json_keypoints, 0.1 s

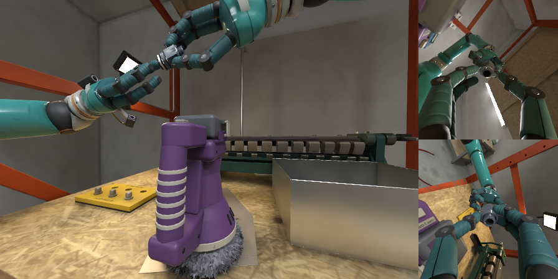R 448 58 1252, 20 91 -36, 37 27 89, 20, tips 0 -19 145, 12 16 146, -12 19 147. L 466 113 1230, -20 -92 35, 71 12 70, 35, tips 0 26 146, 12 -25 147, -12 -25 147. Base. Camera 198 1 1105, 100 1 -1, 1 -100 0
{"right": {"points": [424.6, -51.1, 1295.7, 441.1, 53.0, 1234.8, 455.9, 63.7, 1270.1], "thumb": [0.0, -19.3, 144.9], "index": [11.5, 15.7, 146.0], "middle": [-11.5, 19.4, 146.7]}, "left": {"points": [489.6, 223.2, 1188.5, 485.3, 116.5, 1249.6, 446.6, 110.2, 1211.2], "thumb": [0.0, 26.4, 145.7], "index": [11.5, -25.5, 146.5], "middle": [-11.5, -25.5, 146.5]}, "base": [0.0, 0.0, 0.000]}

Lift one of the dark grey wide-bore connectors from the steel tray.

{"right": {"points": [425.0, -51.0, 1295.5, 443.1, 55.6, 1241.9, 456.0, 61.0, 1263.1], "thumb": [0.0, 6.5, 133.0], "index": [11.5, -2.1, 139.0], "middle": [-11.5, -3.6, 137.7]}, "left": {"points": [490.7, 222.1, 1189.2, 483.2, 117.1, 1253.0, 450.7, 107.6, 1209.9], "index": [11.5, -25.8, 146.6], "middle": [-11.5, -25.8, 146.6]}, "base": [0.1, 0.1, 0.000]}
